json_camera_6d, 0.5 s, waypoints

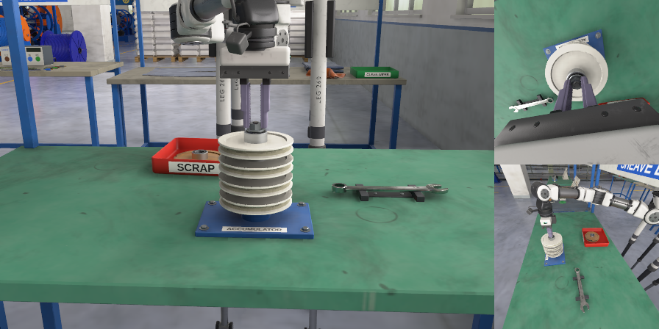R 14 -75 804, 1 95 31, -99 -2 11, 18. Base. Camera 358, -1 -95 -30
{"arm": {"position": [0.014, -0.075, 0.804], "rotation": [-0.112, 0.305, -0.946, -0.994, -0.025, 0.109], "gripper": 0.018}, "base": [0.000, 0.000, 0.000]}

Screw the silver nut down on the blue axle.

{"arm": {"position": [0.015, -0.075, 0.804], "rotation": [-0.958, 0.096, -0.272, -0.288, -0.283, 0.915], "gripper": 0.000}, "base": [0.000, 0.000, 0.000]}
